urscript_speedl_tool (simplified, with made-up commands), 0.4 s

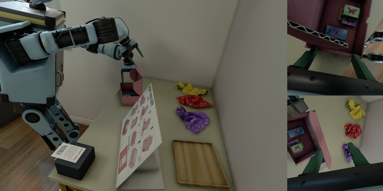R -19 347 1058, 59 80 11, 79 -60 14, 62. L -79 569 1165, 9 88 -46, -98 -1 -21, 84. Base. Camera 652, 3 51 86, 100 -7 0

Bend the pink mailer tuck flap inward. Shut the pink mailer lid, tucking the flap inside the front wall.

right: speedl(in_tool([0.004, -0.035, 0.085, 0.47, 0.01, 0.00]), a=5)
right: rq_move(112)
left: speedl(in_tool([0.000, 0.000, 0.000, 0.00, 0.00, 0.00]), a=5)
left: rq_move(59)
set_base([0.000, 0.000, 0.000])
